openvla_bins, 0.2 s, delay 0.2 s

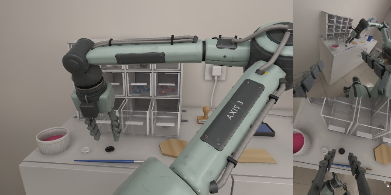R -111 100 560, 7 74 67, 99 2 -13, 44. L -474 48 302, 71 8 70, 70 -20 -69, 116. Camera 339, -2 -95 -33

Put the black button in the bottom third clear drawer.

129 142 139 128 128 128 96 128 128 128 128 128 128 255
